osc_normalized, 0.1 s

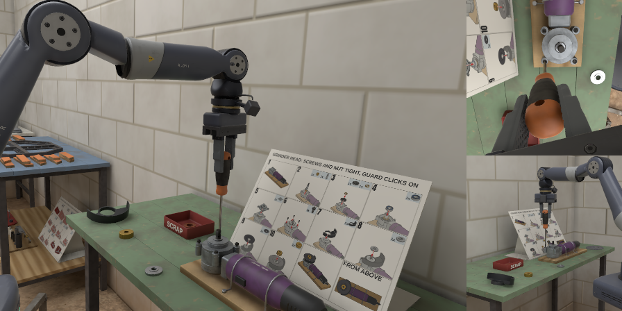R 589 138 248, 1 0 -100, -77 -63 -1, 31. Camera 348 -617 411, 32 93 -17, 95 -32 6

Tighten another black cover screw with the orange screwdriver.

[-0.008, -0.002, -0.001, 0.013, 0.006, -0.355, 1.00]
